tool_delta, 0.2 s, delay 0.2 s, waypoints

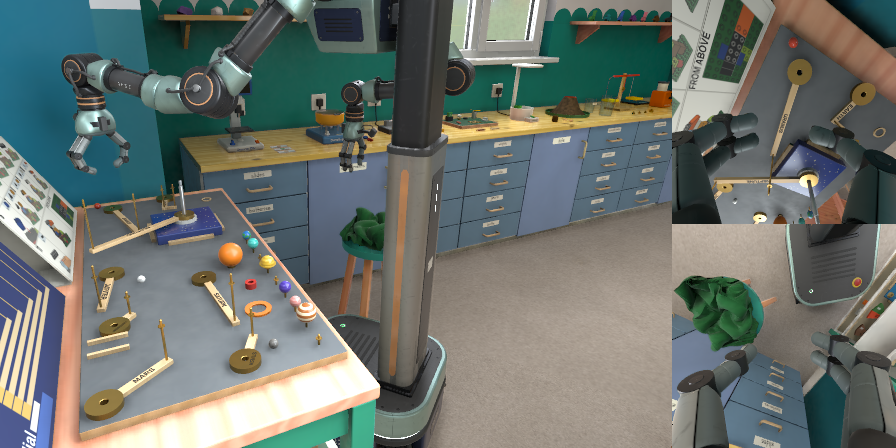R 64 431 1533, 1 100 3, -54 3 -84, 59, tips 0 -39 146, 12 38 146, -12 38 146. L -565 332 1113, 0 100 0, 60 0 80, 50, tips 0 34 131, 12 -34 133, -12 -33 132. Base. Camera 477, 0 39 92, 100 -1 0

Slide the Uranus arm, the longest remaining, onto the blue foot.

R501500500501500500501t500500500i500501500m500501500 L499499500500500500501t500501501i500500500m500500500 B520497468
